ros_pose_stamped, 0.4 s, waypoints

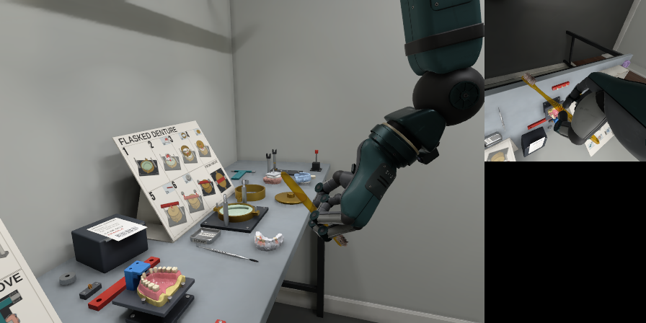R 192 407 181, 71 56 -42, -68 39 -62, 2, tips 17 33 107, 18 56 108, 7 45 62. Base. Camera -243 558 364, 97 -11 -22, -13 -99 -4
pose: {position: {x: 0.1916, y: 0.4070, z: 0.1813}, orientation: {x: -0.551, y: 0.638, z: -0.023, w: 0.538}}
gripper: {position: 0.0021}
thumb: {thumb_x: 0.0173, thumb_y: 0.0335, thumb_z: 0.1067}
index: {index_x: 0.0184, index_y: 0.0565, index_z: 0.1084}
middle: {middle_x: 0.0068, middle_y: 0.0447, middle_z: 0.0624}
base: {forward: 0.0000, left: 0.0000, turn_left: 0.000}

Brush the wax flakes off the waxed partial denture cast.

pose: {position: {x: 0.2630, y: 0.4301, z: 0.1667}, orientation: {x: -0.510, y: 0.675, z: -0.062, w: 0.530}}
gripper: {position: 0.0002}
thumb: {thumb_x: 0.0165, thumb_y: 0.0393, thumb_z: 0.1030}
index: {index_x: 0.0203, index_y: 0.0473, index_z: 0.1023}
middle: {middle_x: 0.0068, middle_y: 0.0448, middle_z: 0.0627}
base: {forward: -0.0001, left: 0.0000, turn_left: 0.000}
